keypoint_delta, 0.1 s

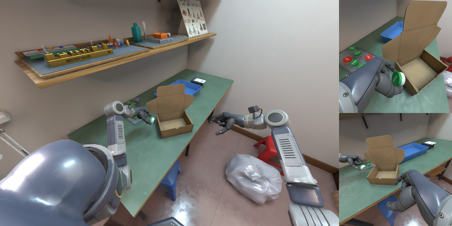R 232 436 398, -70 70 -9, -13 0 99, 41, tips 15 8 124, 15 85 126, 7 43 75, -10 40 66, -21 39 60. L -121 497 516, 61 79 -5, 3 -9 -100, 25, tips 15 -19 124, 15 -73 125, 7 -45 63, -10 -43 56, -22 -42 51. Base. Head 31 40. Camera 626, 0 65 76, 100 0 0

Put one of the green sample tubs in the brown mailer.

R500500500500500496499500504t500500500i500500500m500500500r500500500l501500500 L550489513476517521472515490t501486498i502514497m500500500r500500500l501501501 B500500500
